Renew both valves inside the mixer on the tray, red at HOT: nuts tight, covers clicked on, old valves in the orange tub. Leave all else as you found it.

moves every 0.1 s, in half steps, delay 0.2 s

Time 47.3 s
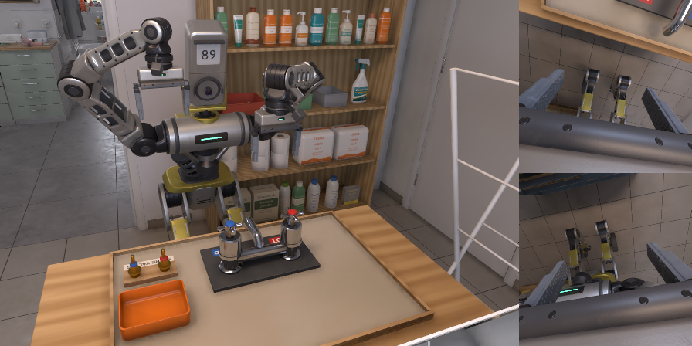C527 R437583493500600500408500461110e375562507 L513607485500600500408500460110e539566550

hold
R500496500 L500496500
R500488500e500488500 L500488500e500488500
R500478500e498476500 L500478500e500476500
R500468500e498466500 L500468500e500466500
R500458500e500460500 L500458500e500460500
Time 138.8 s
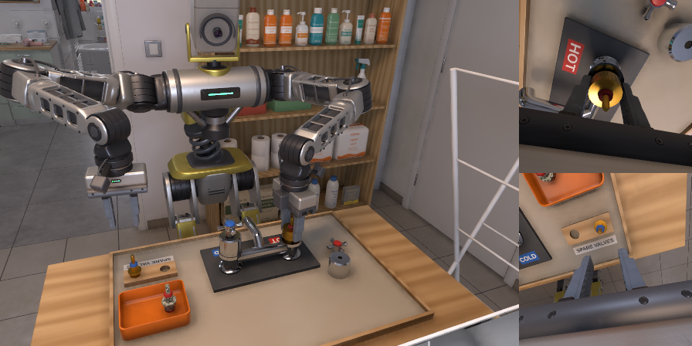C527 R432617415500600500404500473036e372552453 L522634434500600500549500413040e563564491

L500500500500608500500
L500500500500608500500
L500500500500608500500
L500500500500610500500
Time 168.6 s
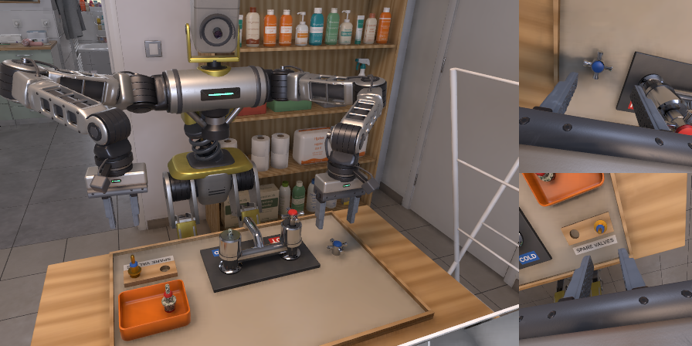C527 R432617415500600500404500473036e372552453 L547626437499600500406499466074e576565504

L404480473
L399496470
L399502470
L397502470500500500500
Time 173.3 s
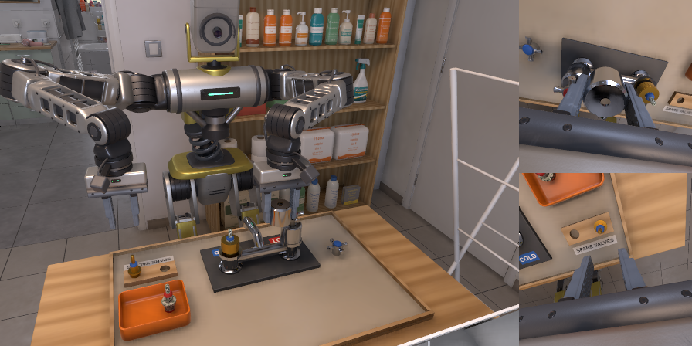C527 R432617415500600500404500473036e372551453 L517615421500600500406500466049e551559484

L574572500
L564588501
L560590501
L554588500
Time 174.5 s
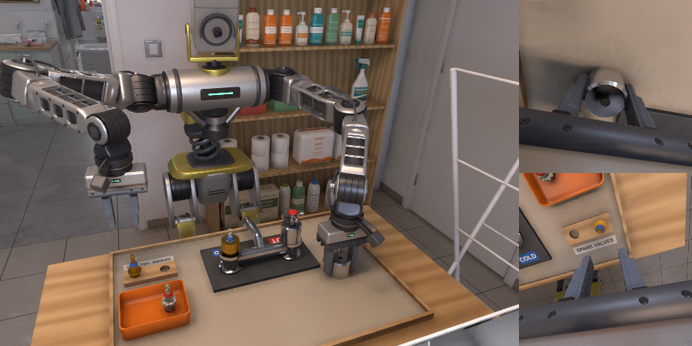C527 R432617415500600500404500473036e372551453 L550650421500600500406500466049e562578490

hold
hold
L498486500
L498464500
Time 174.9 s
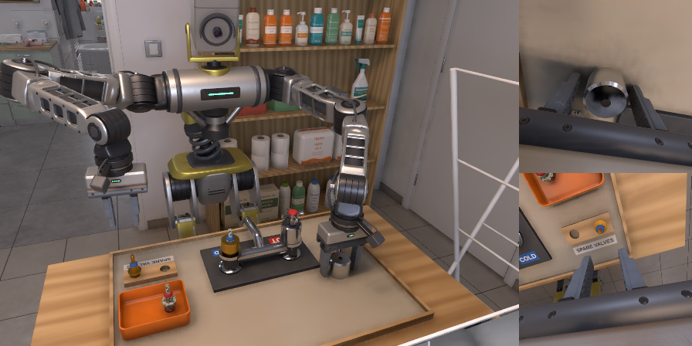C527 R432617415500600500404500473036e372551453 L550650421500600500406500466068e562579490

L494438500
L480418500500502500500
L456416499500506500497
L430426500500510500500
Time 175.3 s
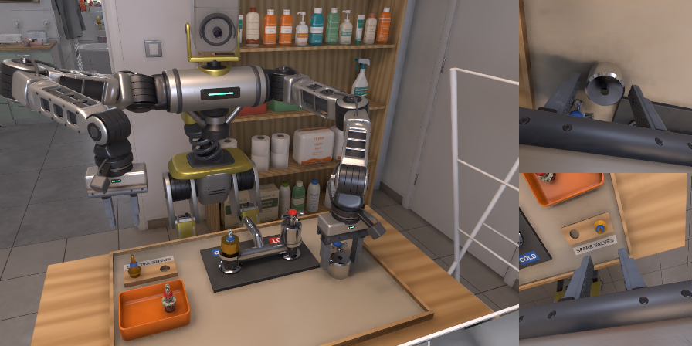C527 R432617415500600500404500473036e372551453 L549643421500600500406500466068e563575491

L414436499500512500500
L410440499502514500500e462464479
L410446499502514500496e456466477
L406454497500514500500e452472478
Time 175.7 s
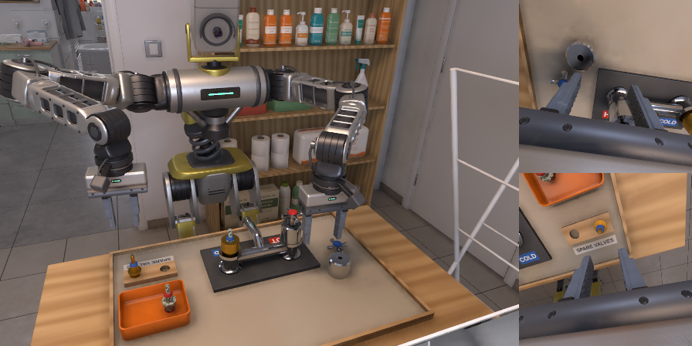C527 R432617415500600500404500473036e372551453 L538628421500600499404500471065e560566489

L400470498500514500500
L396490498500514500500
L394506498500514502496
L396512498500516502500
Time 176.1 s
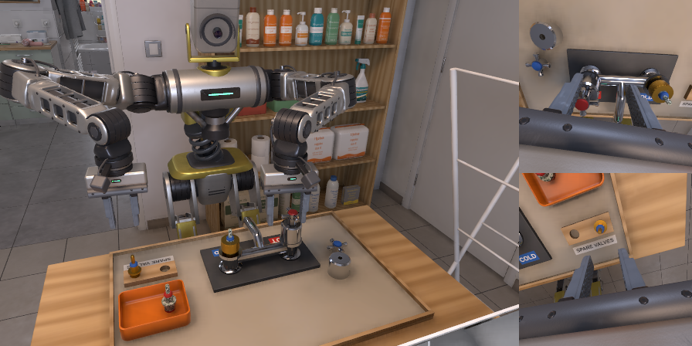C527 R432617415500600500404500473036e372552453 L515616420500600500402500483061e549560484

L410512499500514500500
L432510499500510500500
L458508499500506500500
L482504499
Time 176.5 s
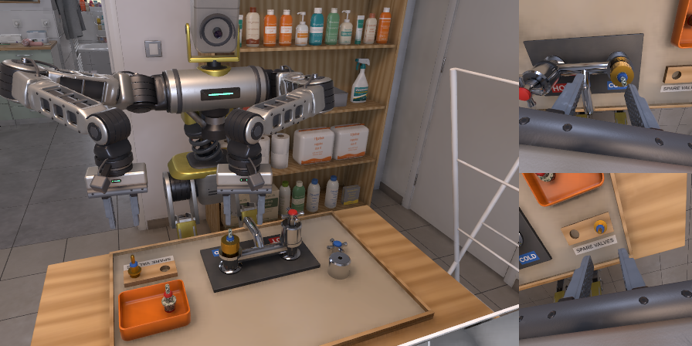C527 R432617415500600500404500473036e372552453 L492618420500600500400500494057e535562479

hold
hold
L500518500
L500540500
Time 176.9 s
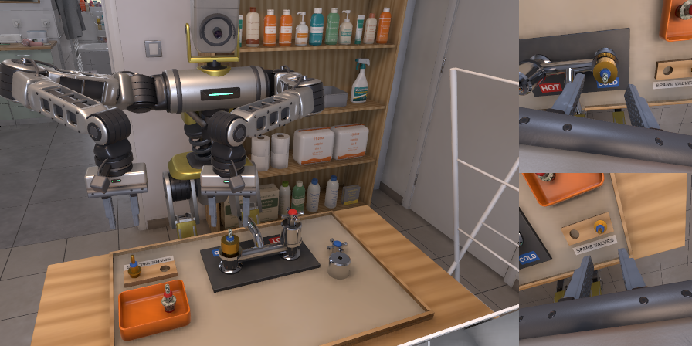C527 R432617415500600500404500473036e372552453 L487619420500600500400500496057e530562478

L502556500
L502560500
L500550500
L500536500
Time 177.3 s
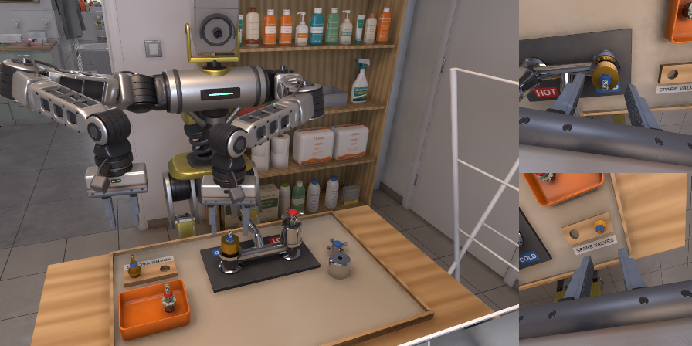C527 R432617415500600500404500473036e372552453 L487626420500600500400500496057e530566477

L500518500
hold
hold
L500498500500500500460
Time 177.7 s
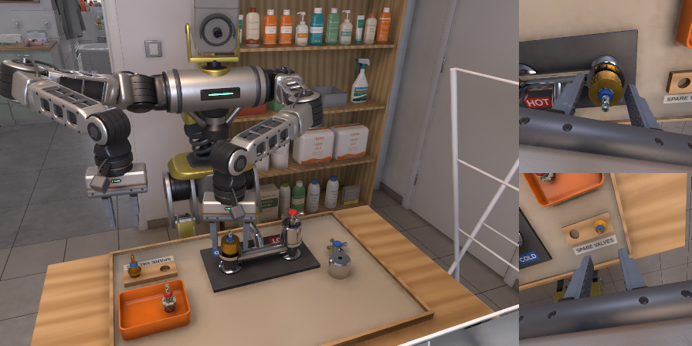C527 R432617415500600500404500473036e372552453 L487635420500600500400500496057e530571477

L500498500500500500460
L500500500500500500460
L500500500500500500490
L500500500500500500490
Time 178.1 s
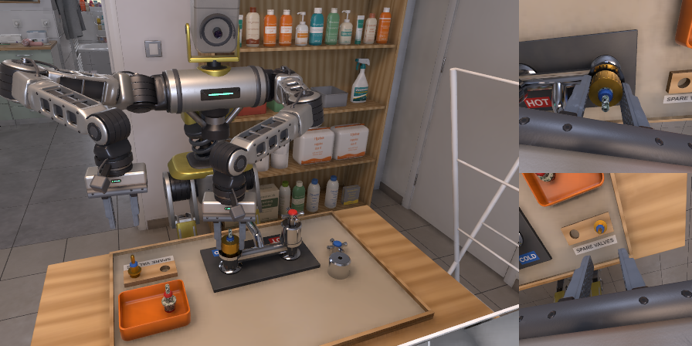C527 R432617415500600500404500473036e372552453 L487635420500600500400500496040e530571477

L500500500500500500490
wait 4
L500500500500472500500
L500500500500440500500
L500500500500416500500
L500500500500402500500
L500500500500394500500
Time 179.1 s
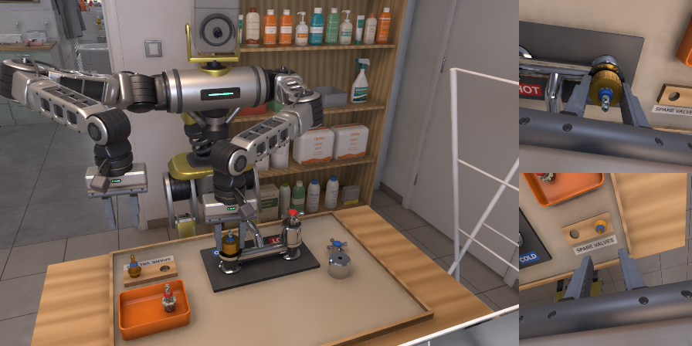C527 R432617415500600500404500473036e372552453 L487635420500600500406500467039e530570477

L500500500500392500500
L500500500500392500500
L500500500500392500500
L500500500500390500500
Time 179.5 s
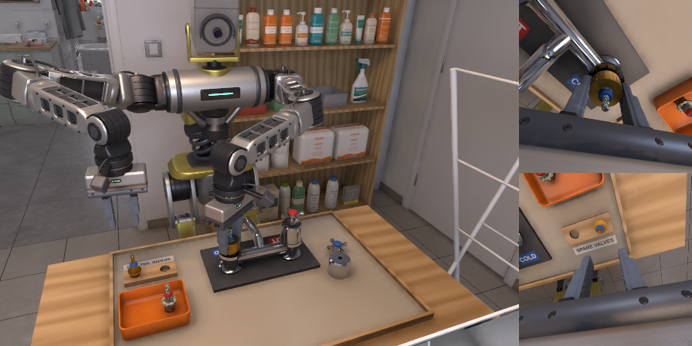C527 R432617415500600500404500473036e372552453 L487635420500600500457500410039e530570477

L500500500500392500500e500488502
L500500500500392500500
L500500500500392500500
L500500500500392500500
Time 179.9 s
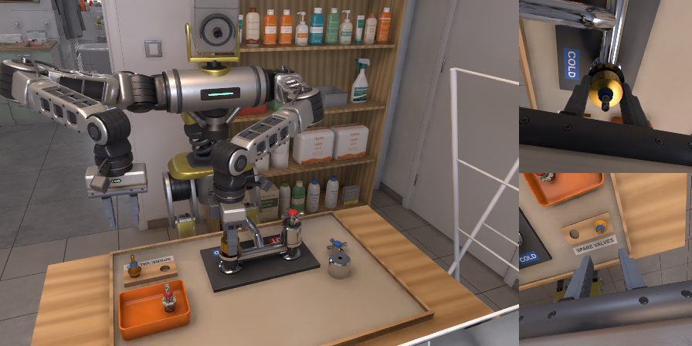C527 R432617415500600500404500473036e372552453 L487634420500600500537500407039e530568477

L500500500500390500500
L500500500500390500500
L500500500500392500500
L500500500500392500500
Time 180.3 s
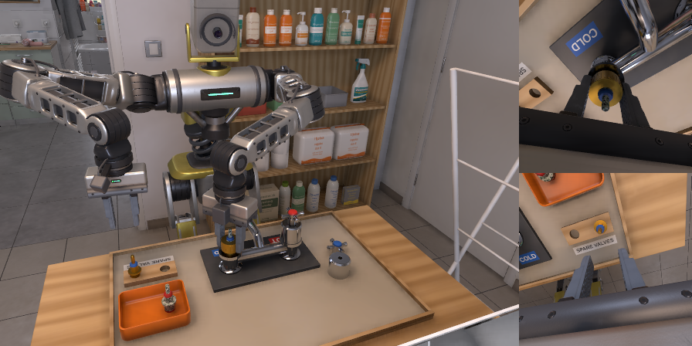C527 R432617415500600500404500473036e372552453 L487634420500600500593500464039e530567477

L500500500502392500500
L500500500502392500500
L500500500500392500500
L500500500500390500500
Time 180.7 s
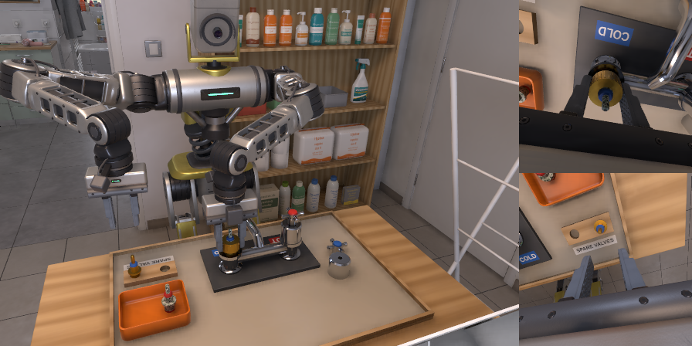C527 R432617415500600500404500473036e372552453 L487634420500600500590500543039e529566477

L500500500500390500500e494486500
L500500500500392500500
L498500500500396500500
L498500500500412500500
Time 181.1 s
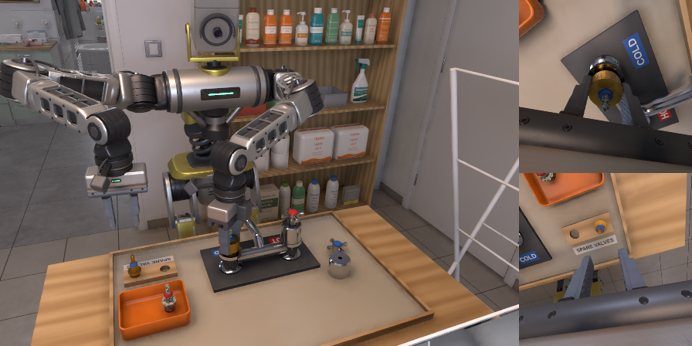C527 R432617415500600500404500473036e372551453 L487634420500600500529500596039e528564477

L498500500500434500500
L500500500500462500500
hold
hold
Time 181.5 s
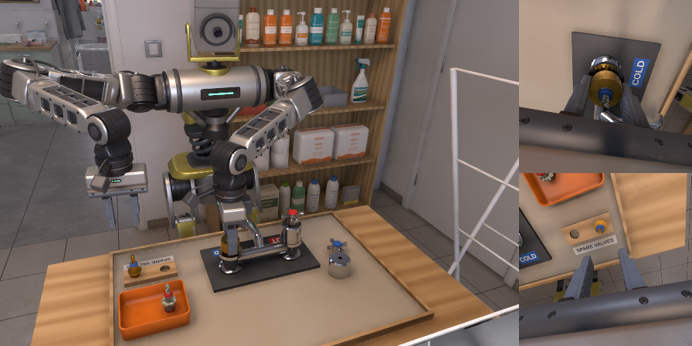C527 R432617415500600500404500473036e372551453 L487634420500600500474500597039e528562477

hold
L498500500500502500513
L498500500500508500500
L498500500500532500500
L502500500500558500500
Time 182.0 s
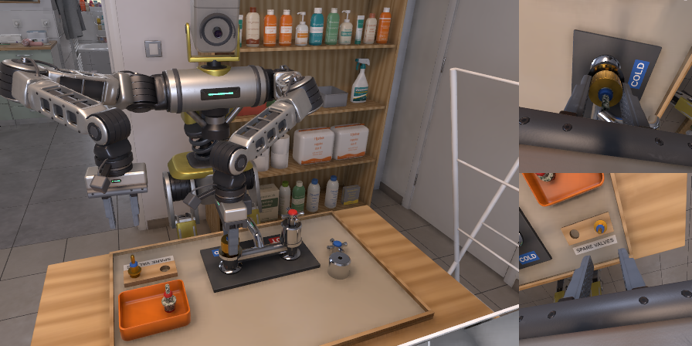C527 R432617415500600500404500473036e372551453 L487634420500600500469500595039e528562477

L502500500500582500500
L500500500500598500500
L500500500500606500500
L502500500500606500500
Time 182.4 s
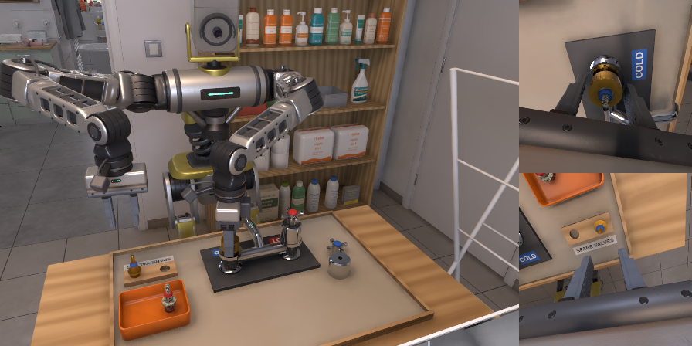C527 R432617415500600500404500473036e372551453 L487634420500600500509500600052e528563477

L500500500500608500500
L500500500500608500500
L500500500500608500500
L500500500500608500500
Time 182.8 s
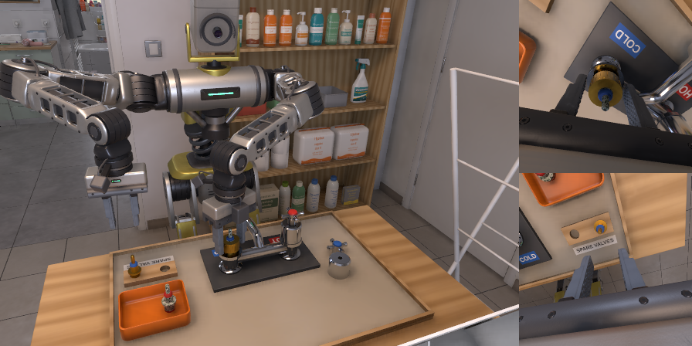C527 R432617415500600500404500473036e372551453 L487634420500600500578500562052e529565477

L500500500500608500500
L500500500500608500500
L502500500500608500500
L500500500500608500500
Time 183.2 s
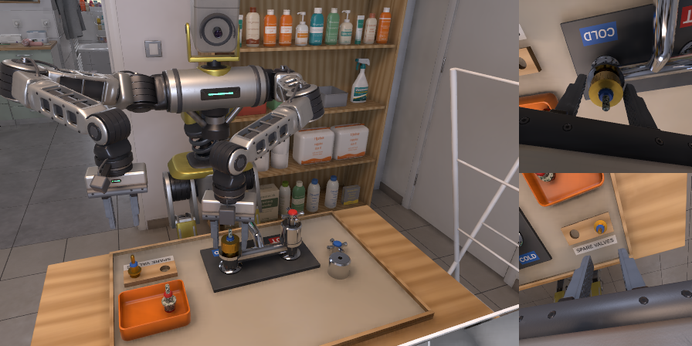C527 R432617415500600500404500473036e372551453 L487634420500600500599500485052e529567477

L500500500500608500500
L500500500500608500500
L500500500500608500500
L500500500500608500500
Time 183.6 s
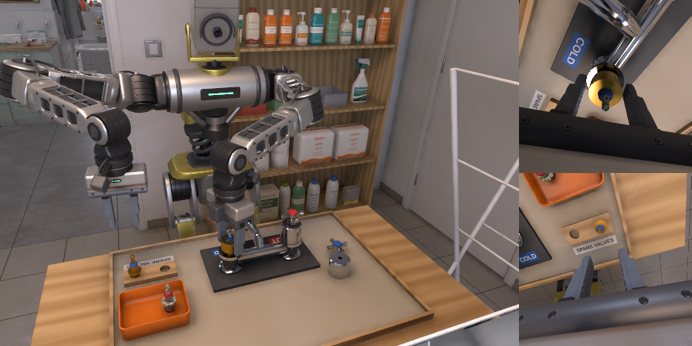C527 R432617415500600500404500473036e372551453 L487634420500600500557500418052e530568477

L500500500500606500500
L500500500500606500500
L498500500500608500500
L500500500500608500500
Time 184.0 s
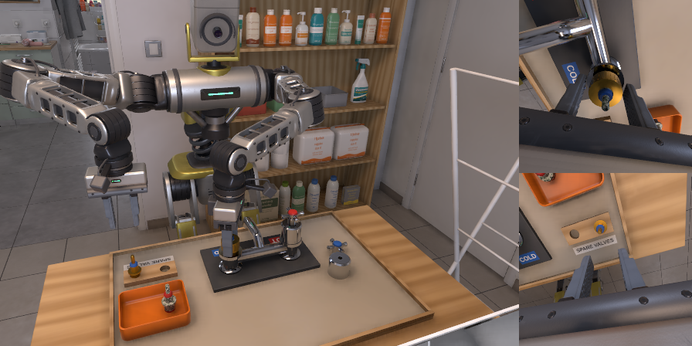C527 R432617415500600500404500473036e372551453 L487634420500600500480500402052e530569477

L500500500500608500500
L500500500500604500500
L500500500500588500500
L500500500500566500460
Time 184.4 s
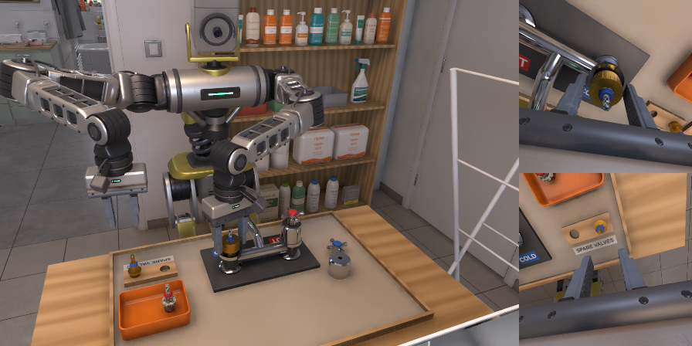C527 R432617415500600500404500473036e372551453 L487634420500600500415500448052e531570477

L500500500500536500460
L500500500500504500460
L500500500500470500500
L500500500500442500500
